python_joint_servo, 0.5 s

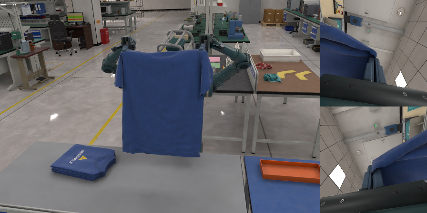R joints 138 45 -86 91 66 -61 -42, 541 -204 1567, 99 15 -4, -4 0 -100, 3. L joints 147 42 -98 91 69 -56 -37, 541 185 1571, 99 -13 -3, 3 -1 100, 2. Torso joints 445. Base. Camera 1876 243 1875, -89 -18 -41, -18 98 -4
right.servo_j([2.411, 0.793, -1.495, 1.595, 1.159, -1.065, -0.728])
right.gripper.move(0.003)
left.servo_j([2.568, 0.736, -1.712, 1.582, 1.210, -0.985, -0.639])
left.gripper.move(0.002)
torso.move(0.445)
base.move(0.000, 0.000, 0.000)

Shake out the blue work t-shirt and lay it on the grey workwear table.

right.servo_j([2.412, 0.794, -1.495, 1.596, 1.158, -1.065, -0.729])
right.gripper.move(0.000)
left.servo_j([2.568, 0.736, -1.712, 1.583, 1.209, -0.985, -0.639])
left.gripper.move(0.000)
